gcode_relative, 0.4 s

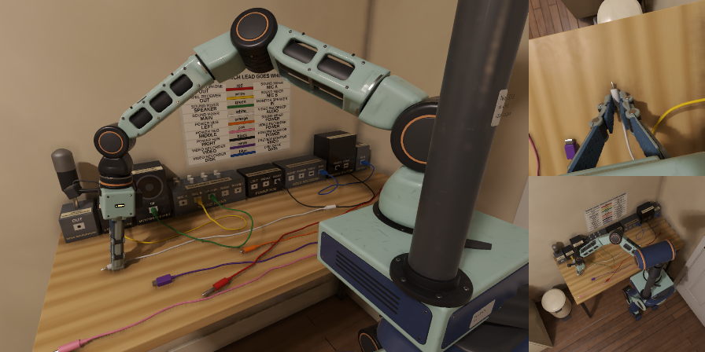R 416 491 22, -2 18 -98, 100 8 -1, 12. Base. Camera -237 444 437, 82 -43 -36, -47 -88 -2

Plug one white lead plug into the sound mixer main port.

G91 G1 X3.0 Y-9.7 Z22.9 A0.0 B-0.2 C-3.0 S0.0
